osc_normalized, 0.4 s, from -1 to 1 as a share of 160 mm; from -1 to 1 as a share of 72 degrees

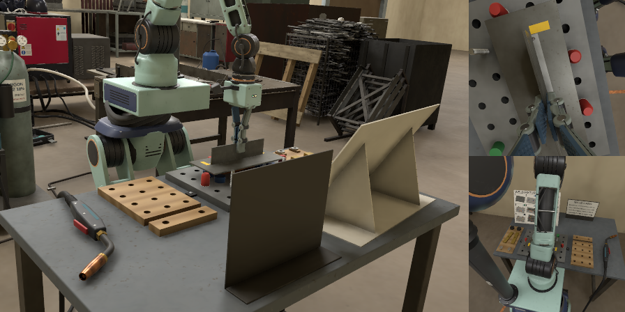R 343 78 97, 1 0 -100, -100 1 -1, 3. Base. Camera 1297 -835 488, -69 65 -31, 67 74 7

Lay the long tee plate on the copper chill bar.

[-0.001, 0.005, -0.066, 0.000, 0.002, 0.000, 1.00, 0.000, 0.000, 0.000]
